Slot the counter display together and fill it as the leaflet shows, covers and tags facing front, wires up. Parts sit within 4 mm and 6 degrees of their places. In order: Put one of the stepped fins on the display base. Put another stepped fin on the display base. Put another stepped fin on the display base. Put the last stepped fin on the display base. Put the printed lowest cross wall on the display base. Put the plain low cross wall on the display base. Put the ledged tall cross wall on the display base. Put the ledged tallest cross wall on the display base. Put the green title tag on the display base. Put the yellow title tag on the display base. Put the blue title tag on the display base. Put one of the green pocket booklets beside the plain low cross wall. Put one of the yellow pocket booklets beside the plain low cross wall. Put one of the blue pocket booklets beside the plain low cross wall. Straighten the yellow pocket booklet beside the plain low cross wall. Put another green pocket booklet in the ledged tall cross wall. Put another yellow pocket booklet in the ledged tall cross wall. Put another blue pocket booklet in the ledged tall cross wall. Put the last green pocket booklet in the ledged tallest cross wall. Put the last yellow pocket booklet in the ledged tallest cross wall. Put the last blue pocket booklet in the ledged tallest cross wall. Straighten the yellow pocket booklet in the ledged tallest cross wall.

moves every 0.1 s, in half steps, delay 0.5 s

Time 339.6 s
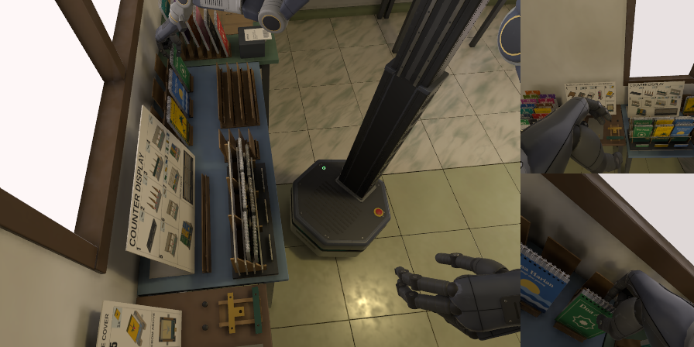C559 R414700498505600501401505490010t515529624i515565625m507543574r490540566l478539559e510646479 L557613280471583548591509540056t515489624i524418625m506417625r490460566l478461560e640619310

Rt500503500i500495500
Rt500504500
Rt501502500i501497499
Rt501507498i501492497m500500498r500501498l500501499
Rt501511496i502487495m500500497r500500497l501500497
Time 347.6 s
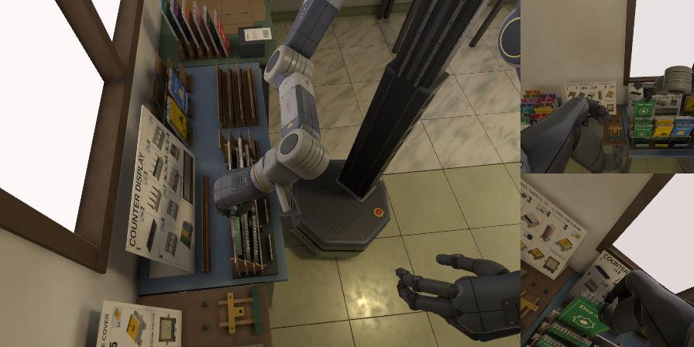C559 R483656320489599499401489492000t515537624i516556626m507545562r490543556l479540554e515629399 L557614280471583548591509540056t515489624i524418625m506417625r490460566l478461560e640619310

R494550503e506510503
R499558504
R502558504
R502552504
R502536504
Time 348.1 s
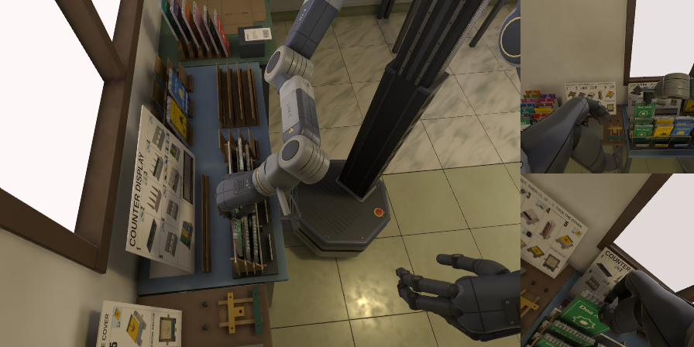C559 R483662320488599499401488493000t515537624i516556626m507545562r490543556l479540554e515631400 L557613280471583548591509540056t515489624i524418625m506417625r490460566l478461560e640619310

R502520504
hold
hold
hold
hold
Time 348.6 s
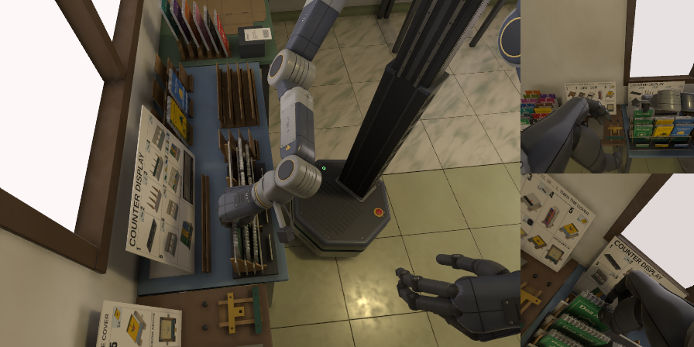C559 R482677320489599499401489493000t515537624i516556626m507545562r490543556l479540554e517635402 L557614280471583548591509540056t515489624i524418625m506417625r490460566l478461560e640619310

R500498503t501510497i501491497l500499501
Rt500503499i500497499
Rt500499500i500501500l500501500
Rt500498500i500502500l500501499
Rt500497500i499503500
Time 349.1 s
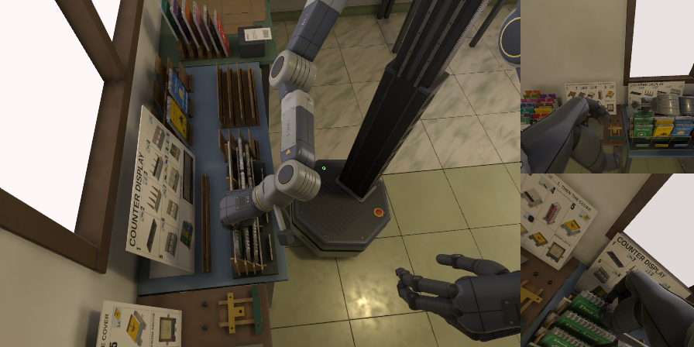C559 R482680320488599499401488493000t515537624i516556626m507545562r490543556l479540554e518635402 L557614280471583548591509540056t515489624i524418625m506417625r490460566l478461560e640619310

Rt500496500i499504500
Rt500494500i499507500m500499505r500498503l501499502
Rt500496500r500499503l501499504
Rm499499508r500498506l501499504
Rr500499503l501500503
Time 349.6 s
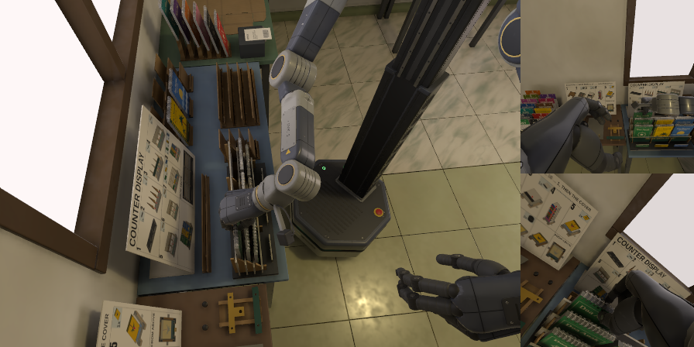C559 R482680320488599499401488493002t515535624i516558626m507545562r490544556l478541554e518635402 L557614280471583548591509540056t515489624i524418625m506417625r490460566l478461560e640619310

R499494504m500501504
R500472506m500500502r500500502l500500501
R500446506m500500502l500500501
R495424514m500500502r500500502
R487418531501500499500r500500502
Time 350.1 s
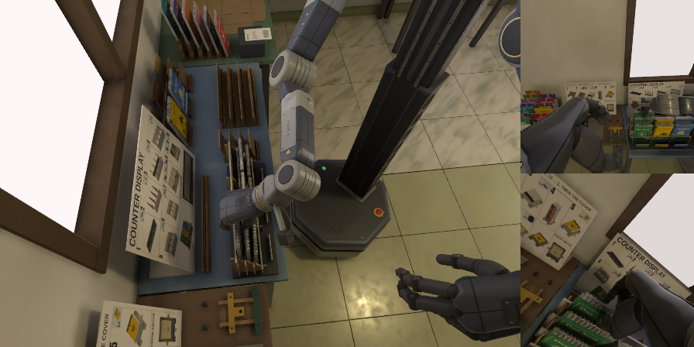C559 R482680320488599499401488493010t514529624i515565626m507543568r490542560l478539557e518635402 L557614280471583548591509540056t515489624i524418625m506417625r490460566l478461560e640619310

R472446561500500497500r500500502
R459482586500500497500e467532563
R453504599501500496500r500499501
R451510600501500496500r500499501
R453512601501500496500
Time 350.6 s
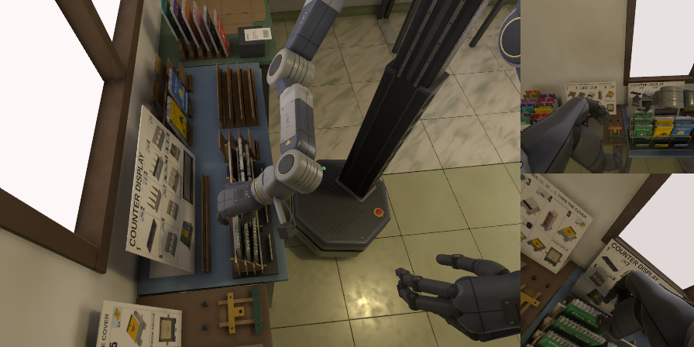C559 R482670321488599499401488493011t514529624i515565626m506543573r490541563l478539559e516634402 L557614280471583548591509540056t515489624i524418625m506417625r490460566l478461560e640619310

R454512600
R454512597500500497500
R454512597501500496500e507526568
R453512599501500496500e508522563
R453512599501498496500
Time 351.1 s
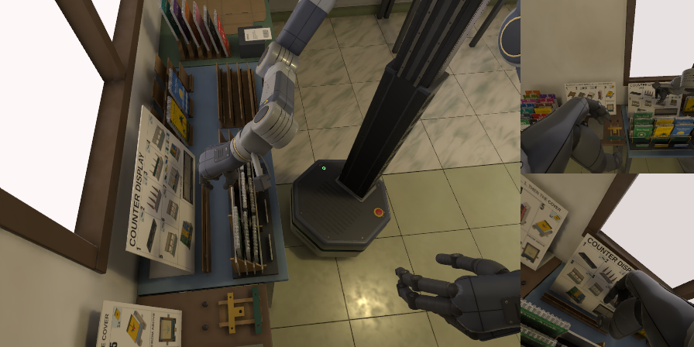C559 R472664340491600499401491493011t514529624i515565626m507544574r490540565l479539559e509643419 L557613280471583548591509540056t515489624i524418625m506417625r490460566l478461560e640619310

R453512599
R453512599500500497500
R453512599500500497500
R454510597501500496500
R454512597501500496500
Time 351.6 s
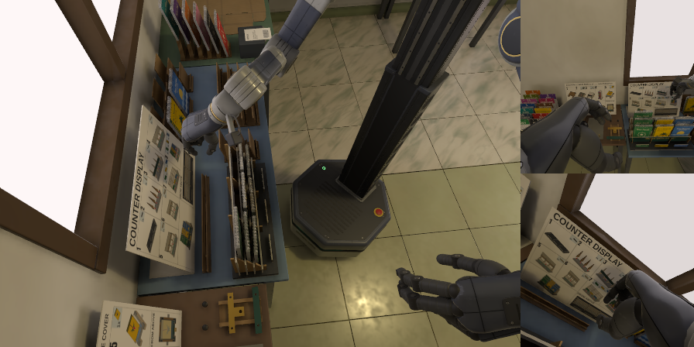C559 R458667369495600500400495492011t514529624i515565626m507544574r490540566l479539559e511652439 L557614280471583548591509540056t515489624i524418625m506417625r490460566l478461560e640619310

R454512597500500497500e508502532
R451516597500500497500
R448520594500500497500
R447528587501498496500
R444538579501498496500
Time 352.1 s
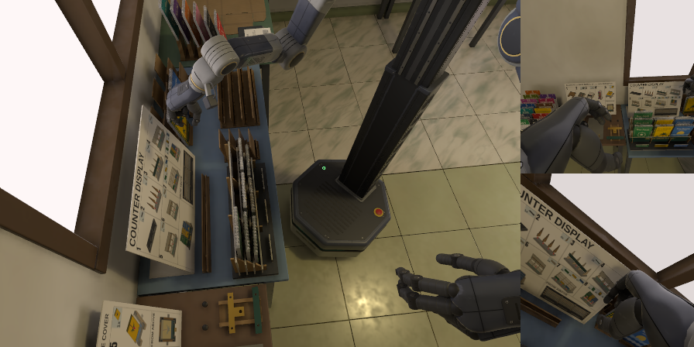C559 R445671395499600500400499491011t514529624i515565626m507544574r490540566l479539559e518656451 L557613280471583548591509540056t515489624i524418625m506417625r490460566l478461560e640619310

R443550565501500496500
R449558548500500497500
R462554525
R478544509500500500500
R490524502
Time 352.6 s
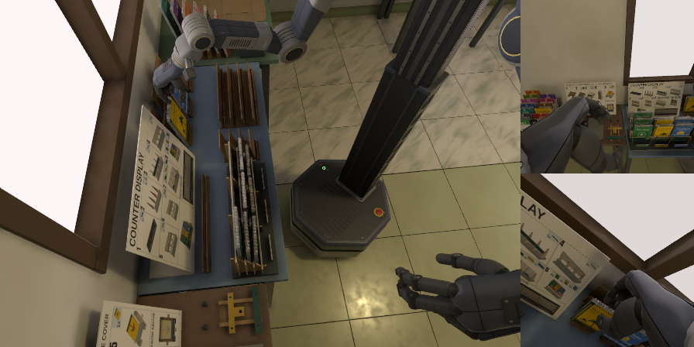C559 R431676421503600500400503490011t514529624i515565626m507544574r490540566l479539559e519656458 L557613280471583548591509540056t515489624i524418625m506417625r490460566l478461560e640619310

hold
hold
R503500500
hold
R504512498
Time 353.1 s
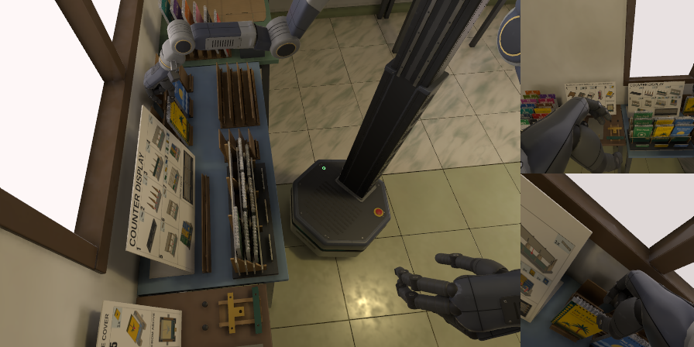C559 R419690431506600501401506490011t514529624i515565626m507544574r490540566l479539559e514654460 L557613280471583548591509540056t515489624i524418625m506417625r490460566l478461560e640619310

R506524497499502501500
R507528498
R507528501e506502506
R509528503
R509524503
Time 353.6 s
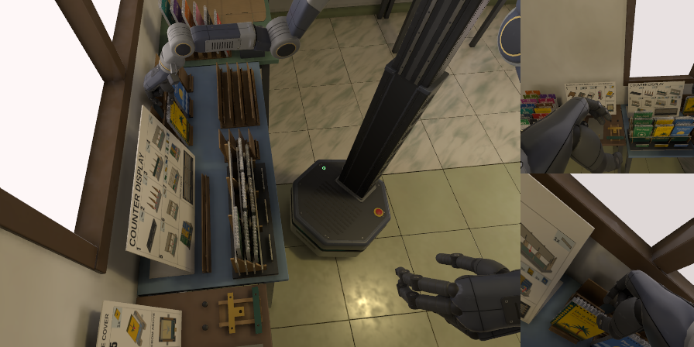C559 R419692431505600501401505490011t514529624i515565626m507544574r490540566l479539559e515654460 L557613280471583548591509540056t515489624i524418625m506417625r490460566l478461560e640619310

R506514503
R501504501
hold
hold
Rt501504500i501494500
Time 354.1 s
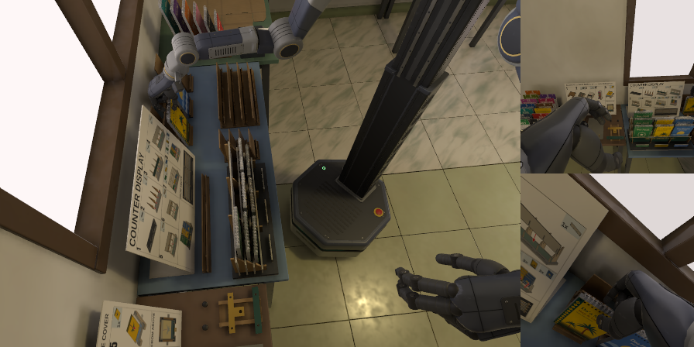C559 R420699431505600500401505491011t514529624i515565626m507544574r490540566l479539559e517655460 L557613280471583548591509540056t515489624i524418625m506417625r490460566l478461560e640619310

Rt501505500i501493500
Ri501493500
Rt500504500i501493500
Rt500504500i501493500
Rt500504500i501493499
Rt500502499
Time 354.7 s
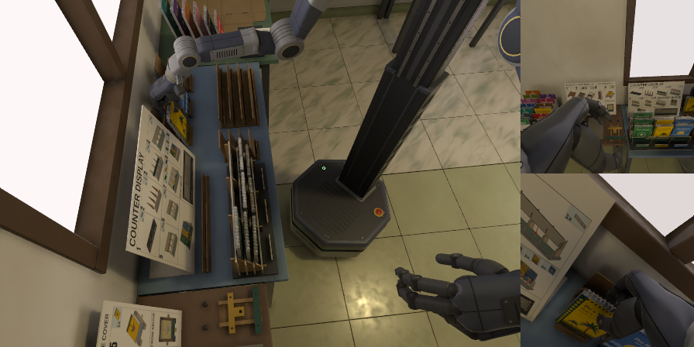C559 R421701431505600500401505491010t515529624i515564626m507544574r490540566l479539559e518655460 L557613280471583548591509540056t515489624i524418625m506417625r490460566l478461560e640619310

Rt500508497i501491496m500500499r500500499l500500499
Rt501513495i502487494m500500497r500500497l501500497
Rt501514495
Ri502487495m500500497r500500497l501501497
Rt501512496m500500497r500500497l501500498
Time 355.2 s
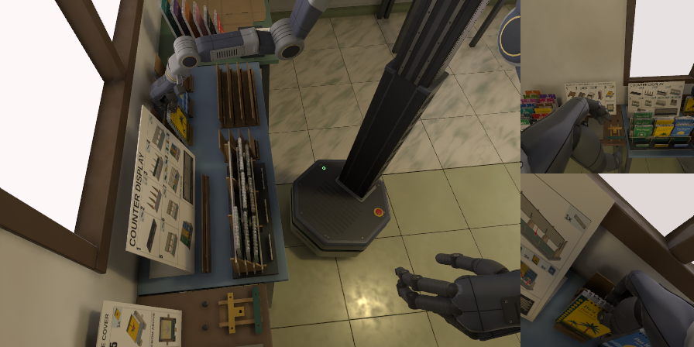C559 R421701431505600500401505491000t515534625i516556627m506544574r490540566l479539559e518655460 L557613280471583548591509540056t515489624i524418625m506417625r490460566l478461560e640619310

Rm500500497l500500498
Rm500500497r500500497l500500498
hold
R501494501m500500497r500501497l500501498
R499472501
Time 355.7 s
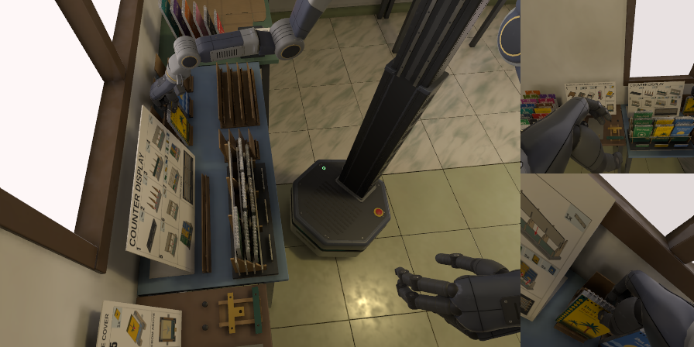C559 R421701431505600500401505491000t515536624i516555626m507544570r490540562l479540556e518655460 L557613280471583548591509540056t515489624i524418625m506417625r490460566l478461560e640619310

R496444502500500503500m500500497l500501498
R499418501499500507500m500501498r499501499
R506400503499500510500
R510392504499500513500
R511392503500498514500m500500499r500502499l500501499
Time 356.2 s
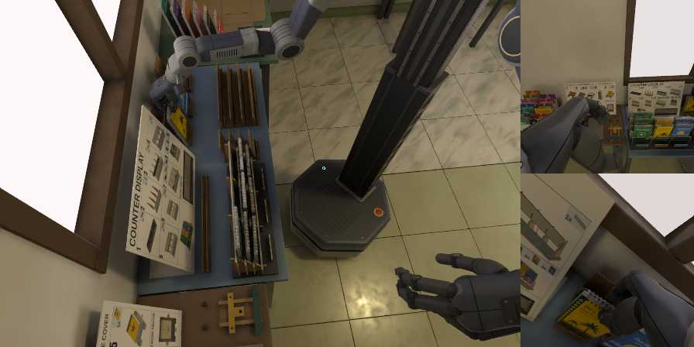C559 R421700431505600500401505491000t515535624i516555626m507544566r490540558l479540553e518655460 L557613280471583548591509540056t515489624i524418625m506417625r490460566l478461560e640619310

R513394501499498513500
R517396500499500513500e480490509
R532406495500500511500
R548420488499498510500
R561454462
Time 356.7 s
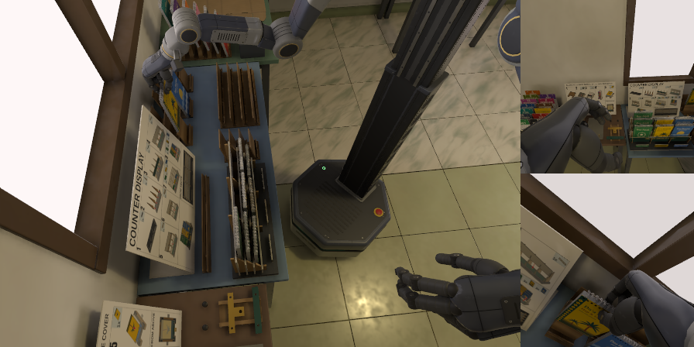C559 R421676431496600499401496491000t515535624i516555626m507545563r490541557l478541551e517655461 L557613280471583548591509540056t515489624i524418625m506417625r490460566l478461560e640619310

R569486436
R566500417
R557502411
R556502410e494498475
R556500412500500500500e488494475
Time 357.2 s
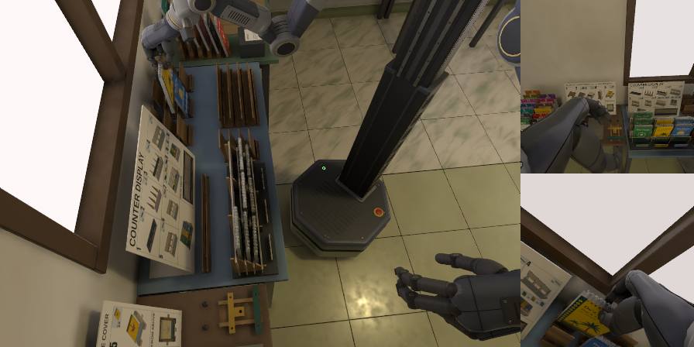C559 R429651428484599498402484490000t515535624i516555626m507545563r490543556l478542551e515654462 L557613280471583548591509540056t515489624i524418625m506417625r490460566l478461560e640619310

R555498414e482492469
R555498411e478490462
R555498411e475486457
R555498411e476482452
R555498411e479480447
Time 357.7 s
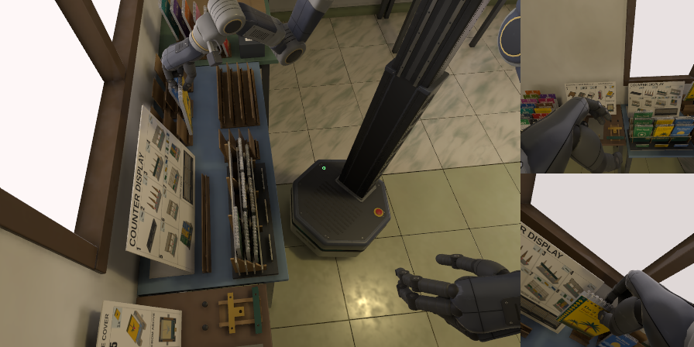C559 R444651407485599498402485490000t515535624i516555626m507545563r490543556l478542551e518656455 L557614280471583548591509540056t515489624i524418625m506417625r490460566l478461560e640619310

R555498411e479478441
R555498411e483476437
R553498413e489474434
R553502415499500499500e493474432
R551508421500500497500e500474436
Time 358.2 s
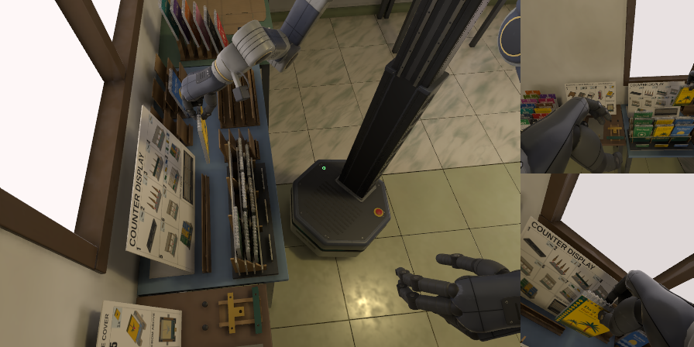C559 R461651380484599499402484490000t515535624i516555626m507545563r490543556l478542551e512653445 L557613280471583548591509540056t515489624i524418625m506417625r490460566l478461560e640619310

R536520445500502494500
R518528473500504492500
R507522493
hold
hold
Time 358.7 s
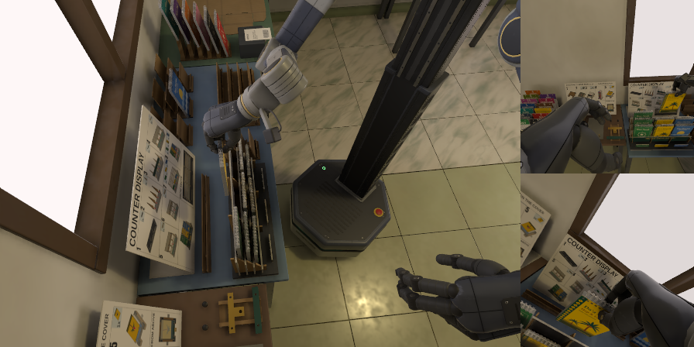C559 R475651355485599499402485490000t515535624i516555626m507545563r490543556l478542551e509647427 L557614280471583548591509540056t515489624i524418625m506417625r490460566l478461560e640619310

hold
Rt502512496l501499502
hold
hold
Rl501499502
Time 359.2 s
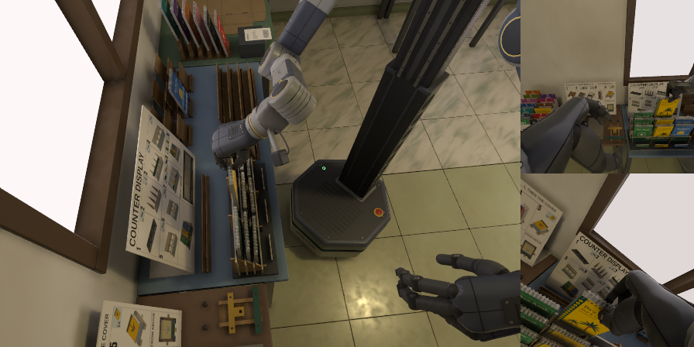C559 R479656349489599500401489492000t515535624i516555626m507545563r490543556l478542551e511645421 L557613280471583548591509540056t515489624i524418625m506417625r490460566l478461560e640619310

hold
hold
hold
hold
hold
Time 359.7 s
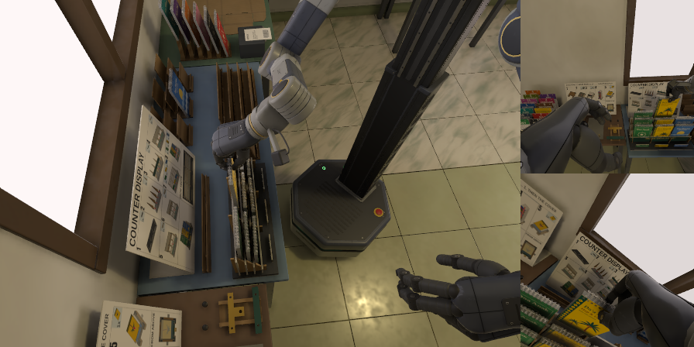C559 R479656349489599500401489492000t515535624i516554626m507545563r490543556l479541552e511645421 L557614280471583548591509540056t515489624i524418625m506417625r490460566l478461560e640619310

R501504501500502503500
R506512500
R506518500
R503520503
R496526504
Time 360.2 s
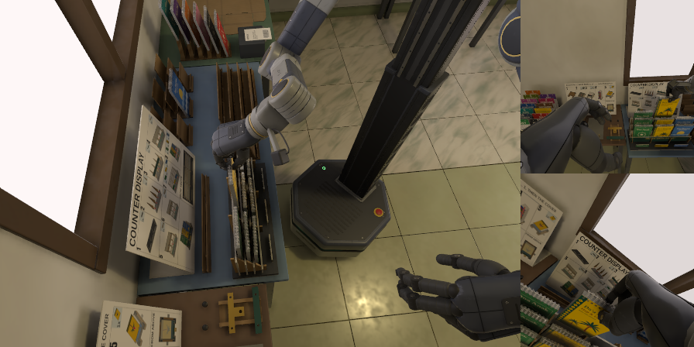C559 R479656349489599500401489492000t515535624i516554626m507545563r490543556l479540553e511645421 L557614280471583548591509540056t515489624i524418625m506417625r490460566l478461560e640619310

R490534504
R492546503
R497558503
R502564504
R503562503
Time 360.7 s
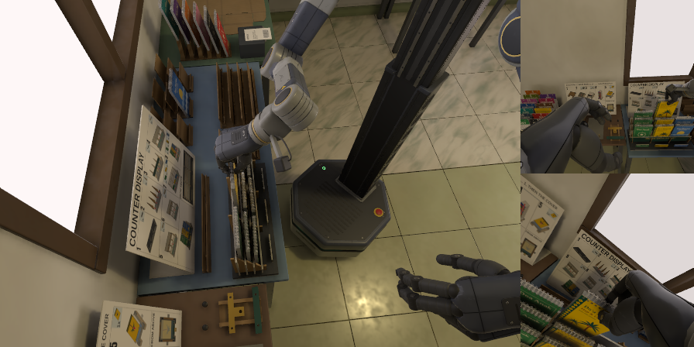C559 R480661348488599500401488493000t515535624i516554626m507545563r490543556l479540553e512646422 L557614280471583548591509540056t515489624i524418625m506417625r490460566l478461560e640619310

R503544503
R502524504
R500508503
hold
R500498503
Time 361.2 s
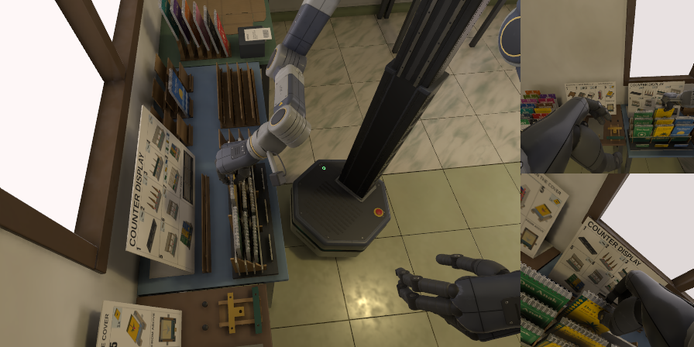C559 R479674348488599500401488493000t515535624i516554626m507545563r490543556l479540553e516650426 L557614280471583548591509540056t515489624i524418625m506417625r490460566l478461560e640619310

hold
Rt501509497i502490496l500499501
Rt500503499i500497499l500500501
Rt500499500i500501500l500501500
Rt500498500i500502500l500501500
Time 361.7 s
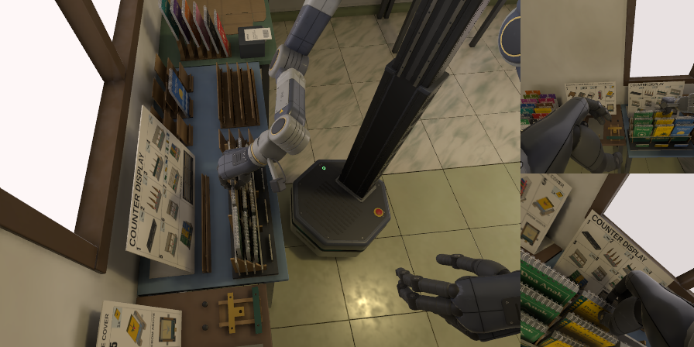C559 R479681348488599500401488493000t515535624i516554626m507545563r490543556l479540553e517652428 L557614280471583548591509540056t515489624i524418625m506417625r490460566l478461560e640619310

Rt500497500i499503500
Rt500496500i499504500l501500500
Rt500495500i499508500m500499505r500498503l501499502
Rt500498500m500499504r500499503l501498503
Rm500499507r500498506
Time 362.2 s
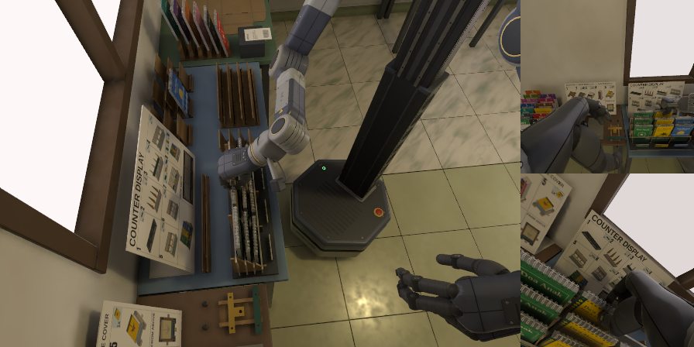C559 R479681348488599500401488493001t515534624i516555626m507545563r490543556l478540554e517652428 L557614280471583548591509540056t515489624i524418625m506417625r490460566l478461560e640619310

Rm500500504r500499504l501499502
R500496503m500501504l500500502
R500472503m500500502r500500502l500500502e486490492
R499446504m499500502r500500502
R493426516m499500502r500500502l501501501
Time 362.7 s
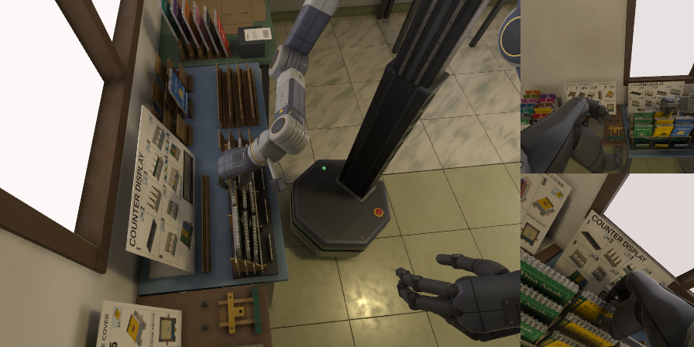C559 R479681348488599500401488493010t515529624i515564626m507544567r490542559l479539556e517652428 L557614280471583548591509540056t515489624i524418625m506417625r490460566l478461560e640619310

R485420533500500497500m500500502r500500502
R469448562m500500502
R457488586501500496500r500499501
R450512599501500496500
R448516600501500496500e520526569
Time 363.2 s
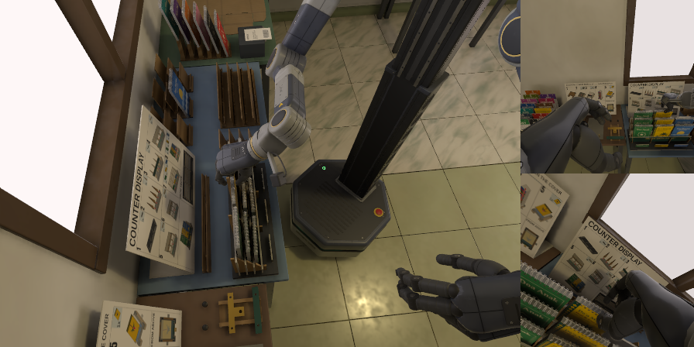C559 R479673349487599500401487493010t515529624i515565626m506544572r490541564l478538559e515650427 L557614280471583548591509540056t515489624i524418625m506417625r490460566l478461560e640619310

R451518597500500497500e525522563
R453518596500500497500
R451518597501500496500
R451516597501500496500
R451518597500500497500
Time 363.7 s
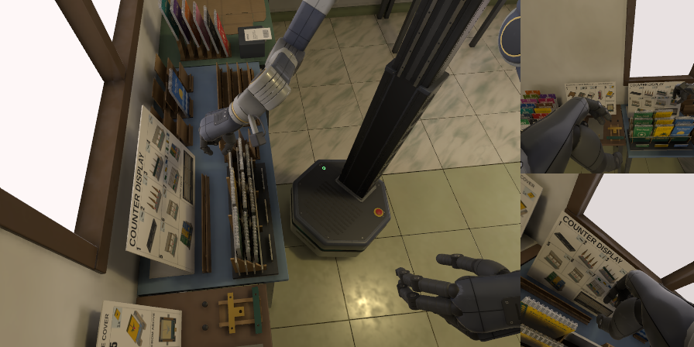C559 R469666368491600500401491492010t515529624i515565626m506544574r490540566l479539559e515653437 L557613280471583548591509540056t515489624i524418625m506417625r490460566l478461560e640619310

R451518597500500497500
R451518597500500497500
R451518597501498496500
R451516597501498496500e499498521
R451516597500500497500e492496523
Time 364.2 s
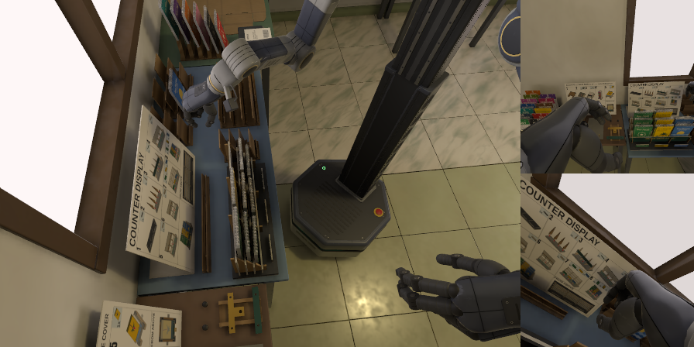C559 R455671394495600500400495492010t515529624i515565626m506544574r490540566l479539559e525659451 L557613280471583548591509540056t515489624i524418625m506417625r490460566l478461560e640619310

R451516597500500497500
R453516596500500497500
R453516596500500497500
R451518597501500496500
R451518597501500496500
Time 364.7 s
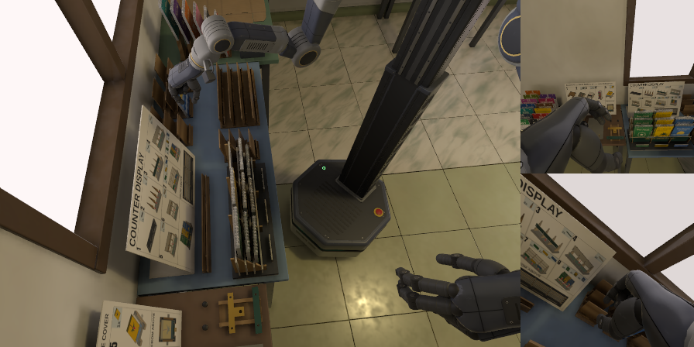C559 R442676420499600501400499491010t515529624i515565626m506544574r490540566l479539559e529660457 L557613280471583548591509540056t515489624i524418625m506417625r490460566l478461560e640619310

R451518594500500497500
R454524586500500497500
R456532572500500497500
R466538545
R476540519e487492510
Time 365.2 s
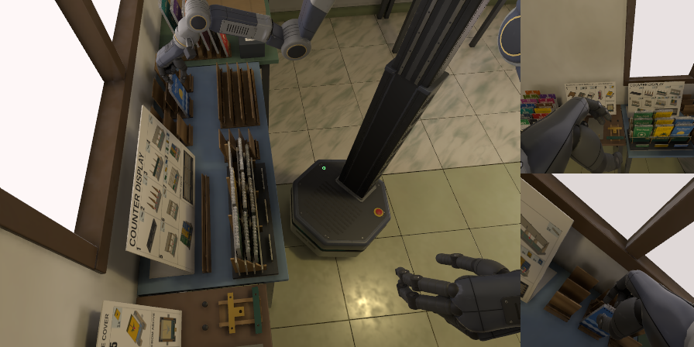C559 R428681446503600501401503490010t515529624i515565626m506544574r490540566l479539559e524658462 L557613280471583548591509540056t515489624i524418625m506417625r490460566l478461560e640619310

R490524504
R500506500
hold
hold
hold
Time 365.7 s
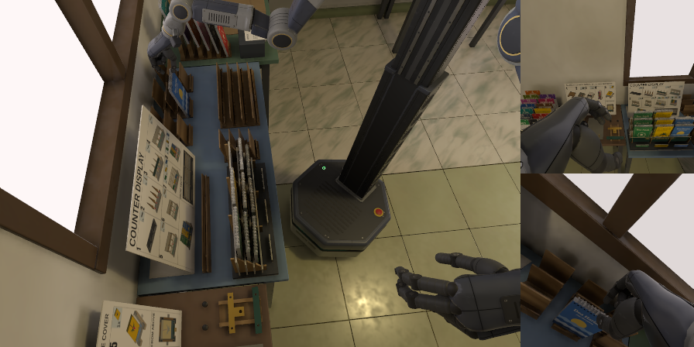C559 R416690465506600500401506490010t515529624i515565626m506544574r490540566l479539559e515653468 L557613280471583548591509540056t515489624i524418625m506417625r490460566l478461560e640619310

R501500501
hold
R501500499
hold
R503500500
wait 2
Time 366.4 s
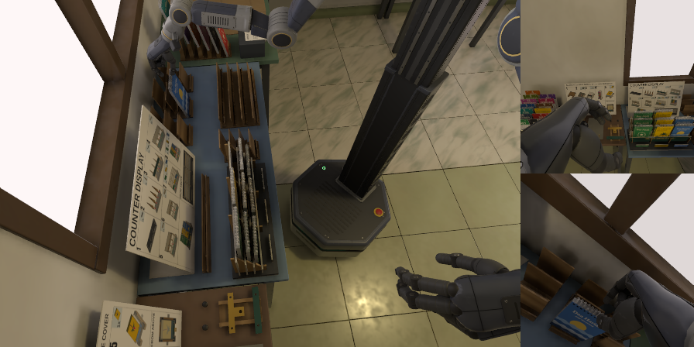C559 R415692465505600501401505490010t515529624i515565626m506544574r490540566l479539559e515652469 L557613280471583548591509540056t515489624i524418625m506417625r490460566l478461560e640619310

R504510501
R509522503
R509528503
R509526503
R507524501
R507522501
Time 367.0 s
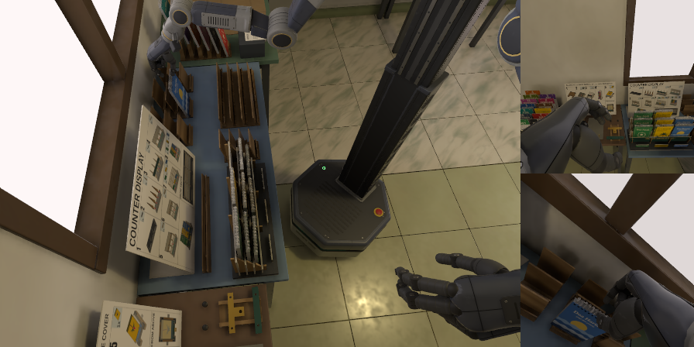C559 R415692464505600501401505490010t515529624i515565626m506544574r490540566l479539559e515653469 L557613280471583548591509540056t515489624i524418625m506417625r490460566l478461560e640619310

R504512501
hold
hold
hold
hold
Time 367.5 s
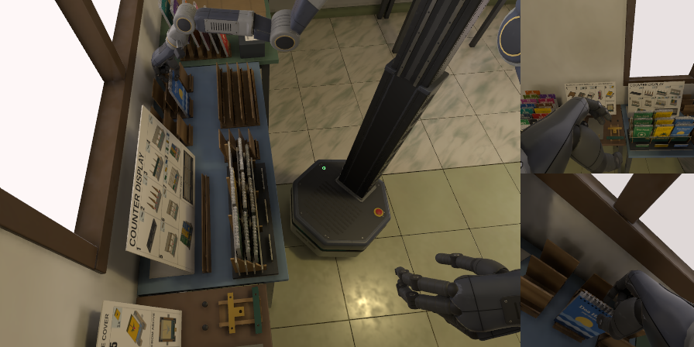C559 R417699465505600501401505490010t515529624i515565626m506544574r490540566l479539559e517654468 L557613280471583548591509540056t515489624i524418625m506417625r490460566l478461560e640619310

hold
R501498501
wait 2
Rt500504501i500494500
hold
Rt500505500i501493500
Rt500506500i501493500
Rt500506500i501493500
Rt500503500
Rt500505498i501493497
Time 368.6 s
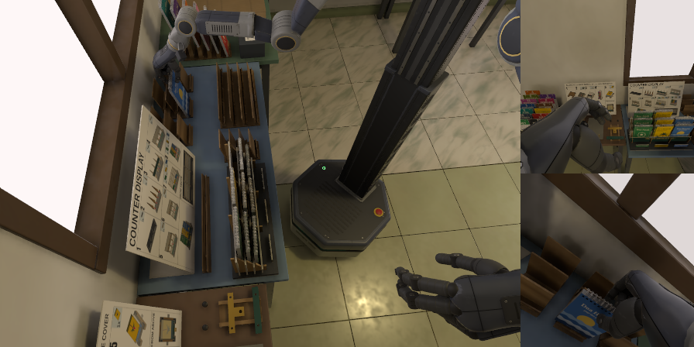C559 R417700465505600501401505490007t515531625i515562626m506544574r490540566l479539559e518654468 L557613280471583548591509540056t515489624i524418625m506417625r490460566l478461560e640619310

Rt501510496i502488495m500500497r500501498l500500498
Rt502514494i503486494r500500497
Ri502487495m500500497r500500497l500500497
Rm500500497r500500497
Rt501513496m500500497r500500497l501501498
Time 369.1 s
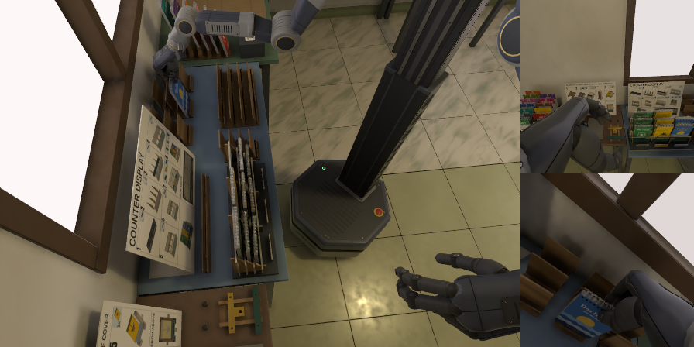C559 R417700465505600501401505490000t515535625i516556627m506544574r490540566l479539559e518654468 L557613280471583548591509540056t515489624i524418625m506417625r490460566l478461560e640619310

Rm500500497r500500497l501501498
hold
Rm500500497r500501497l500500498
R499484501
R496458502499500501500m500500497r500501498l500500498
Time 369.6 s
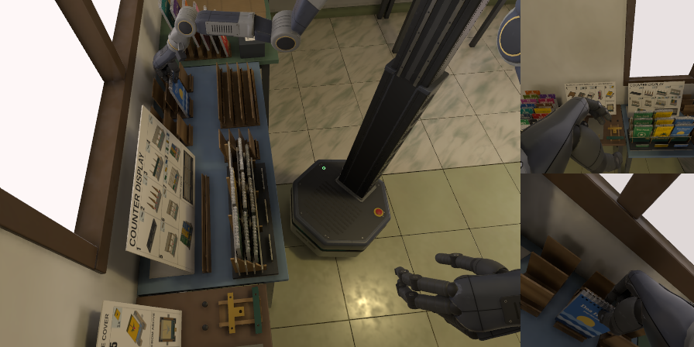C559 R417701465505600501401505490000t515536624i516555626m506544570r490540562l479540556e518654468 L557613280471583548591509540056t515489624i524418625m506417625r490460566l478461560e640619310

R499430501499500504500
R504410501499500510500m500501498r499501499l500501498
R510398501499500513500
R513394501499500513500
R514396497499500513500m500500499r500501499e496494513
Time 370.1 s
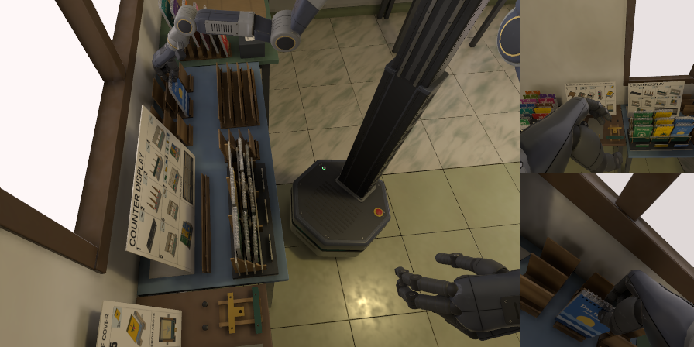C559 R417698465505600501401505490000t515536624i516555626m506544566r490541558l479540553e518654468 L557613280471583548591509540056t515489624i524418625m506417625r490460566l478461560e640619310

R520398488497498511500
R528406474497498511500
R539418457499500510500
R548438438499500507500
R555460422499500504500
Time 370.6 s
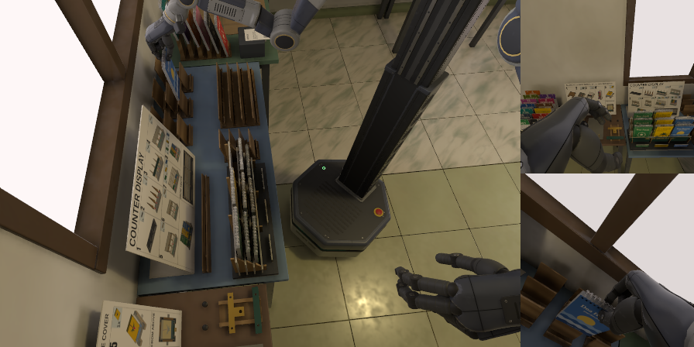C559 R418673464495600500401495490000t515536624i516555626m506545564r490542557l478541551e518654468 L557613280471583548591509540056t515489624i524418625m506417625r490460566l478461560e640619310

R558478417
R559492415
R559498415
R559500415
R556500415e514508483
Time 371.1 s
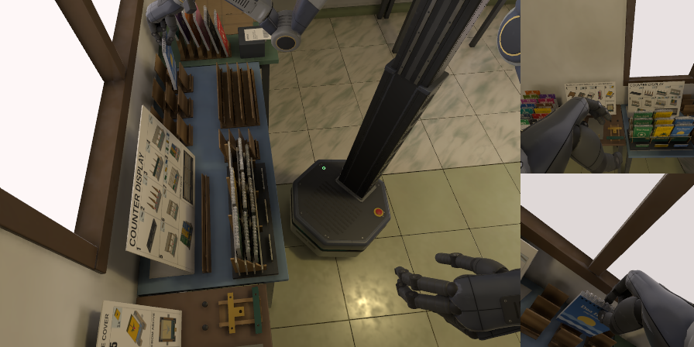C559 R427651453485599498402485490000t515536624i516555626m506545563r490542556l478541551e518654468 L557613280471583548591509540056t515489624i524418625m506417625r490460566l478461560e640619310

R556500415e508504486
R559500415500500500500e504504482
R559500415e497502480
R558500414
R556500415
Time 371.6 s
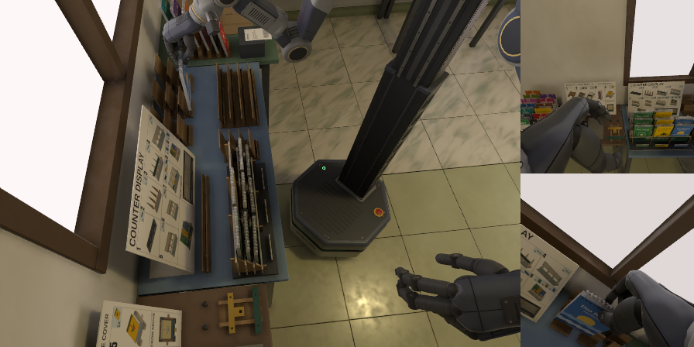C559 R443650429485599498402484490000t515536624i516555626m506545563r490542556l478541551e524658460 L557613280471583548591509540056t515489624i524418625m506417625r490460566l478461560e640619310

R556500415
R558500417
R558502417
R555506420e468484458
R544516437500502494500
